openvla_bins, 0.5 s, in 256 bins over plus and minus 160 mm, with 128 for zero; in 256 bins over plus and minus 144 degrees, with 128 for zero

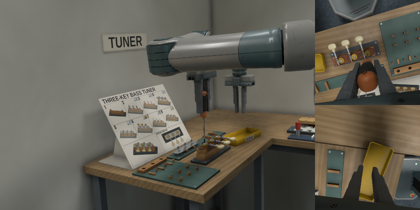R 388 25 1606, 7 98 18, 80 5 -59, 22. L 175 16 1310, 6 98 19, -68 18 -71, 33. Base. Camera 475, -6 -98 -19

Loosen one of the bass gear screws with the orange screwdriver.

128 128 128 128 128 128 44 128 131 129 128 128 128 46 128 128 128
